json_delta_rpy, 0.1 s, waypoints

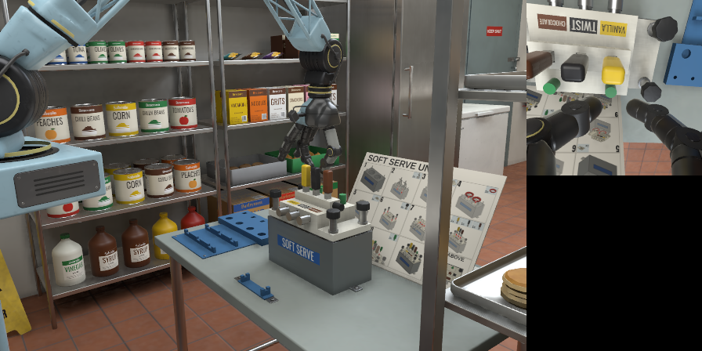R 743 -158 267, 1 7 -100, 16 99 7, 27, tips 0 -26 175, 30 110 168, 0 24 178, -30 113 167. Base. Camera -203 -892 527, 69 68 -23, 70 -72 -3

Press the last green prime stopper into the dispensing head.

{"arm": {"position": {"x": -21.9, "y": 4.1, "z": 47.2}, "rotation": {"roll": 0.1, "pitch": 0.3, "yaw": 0.0}, "grip": 0.30, "thumb": {"thumb_x": 0.0, "thumb_y": -10.7, "thumb_z": 1.0}, "index": {"index_x": 0.0, "index_y": 12.9, "index_z": -9.3}, "middle": {"middle_x": 0.0, "middle_y": 10.3, "middle_z": 0.0}, "ring": {"ring_x": 0.0, "ring_y": 9.9, "ring_z": -8.3}}}
